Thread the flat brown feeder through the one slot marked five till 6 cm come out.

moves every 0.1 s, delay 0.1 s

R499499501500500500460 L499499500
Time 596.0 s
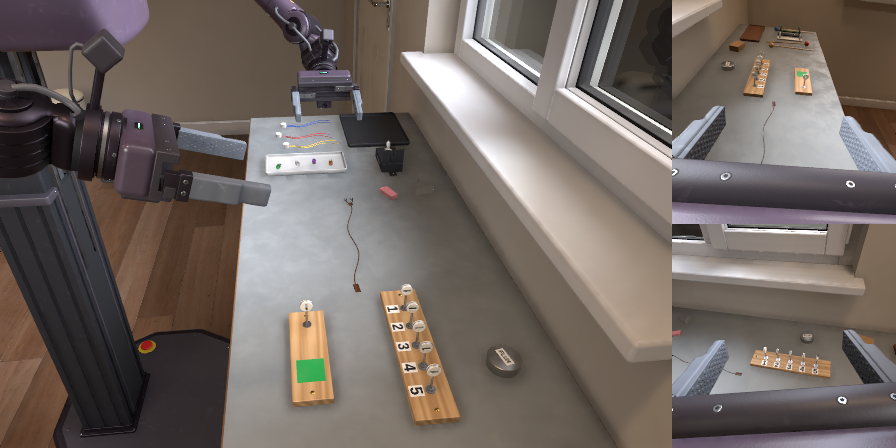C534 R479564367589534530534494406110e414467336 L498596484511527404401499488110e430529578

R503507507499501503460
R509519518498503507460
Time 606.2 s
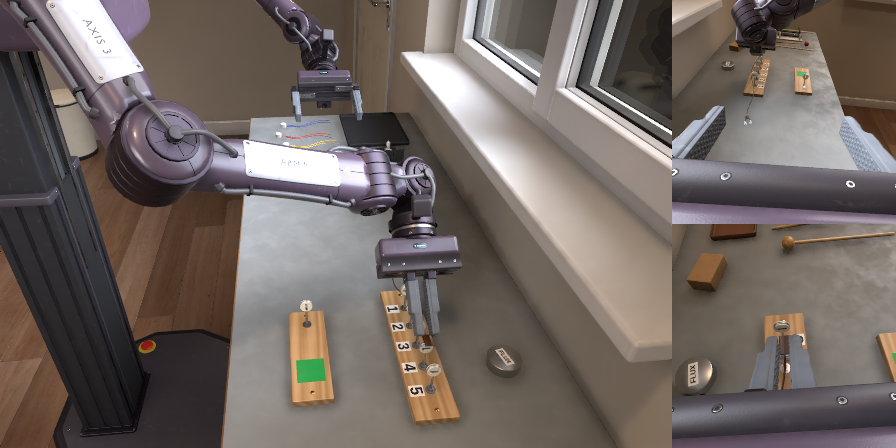C534 R531627369508562422401499489009e453561370 L498596484511527404401499488110e430529578

R500501497
R500502495
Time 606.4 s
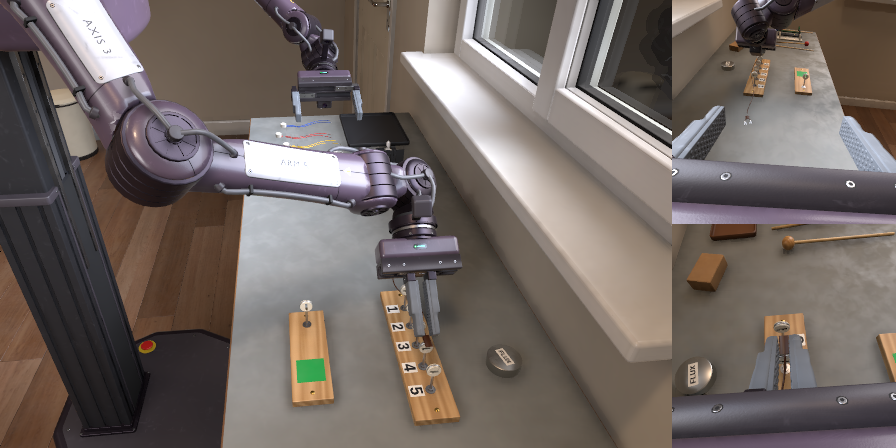C534 R532628368508562422401499489009e453561370 L498596484511527404401499488110e430529578

R500502496
R500503495
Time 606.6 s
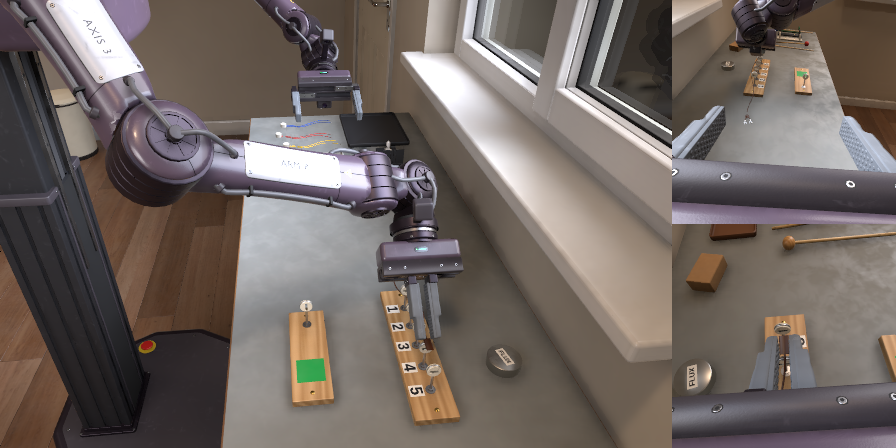C534 R532628367508562422401499489009e453561370 L498596484511527404401499488110e430529578

R500503496
R500503496
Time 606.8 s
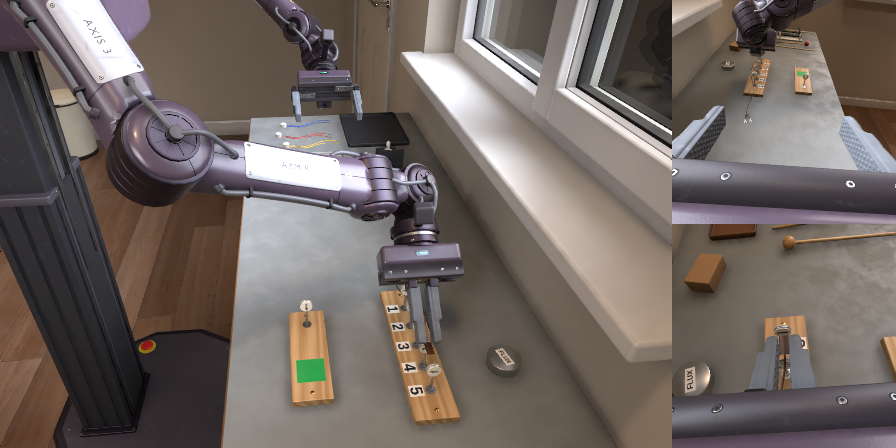C534 R532629366508562422401499489009e453561370 L498596484511527404401499488110e430529578

R500503497
R500504497
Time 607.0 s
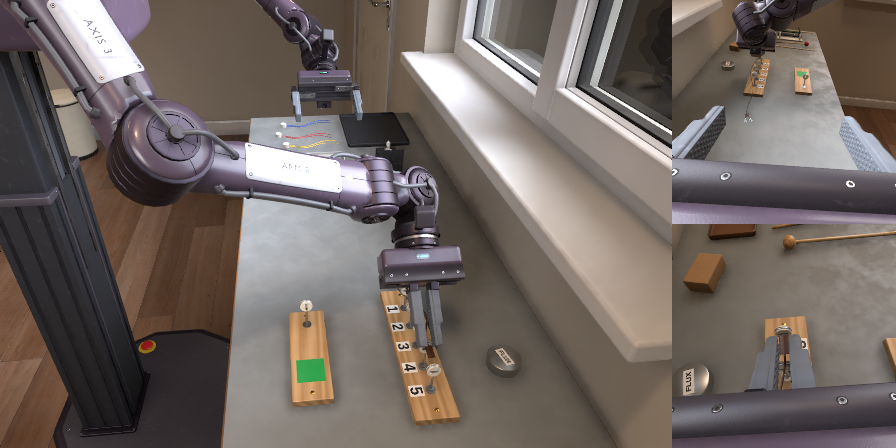C534 R532630365508562422401499489009e453561370 L498596484511527404401499488110e430529578

R499504497
R499504497
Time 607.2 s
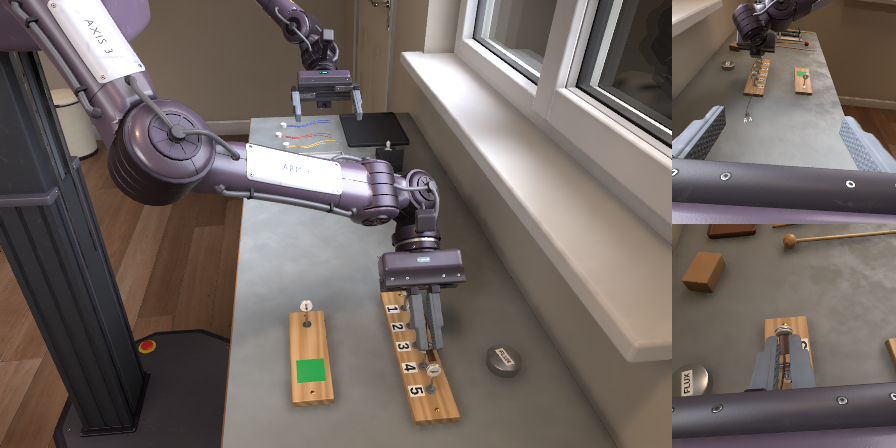C534 R532631365508562422401499489009e453561370 L498596484511527404401499488110e430529578

R499505497
R499504498
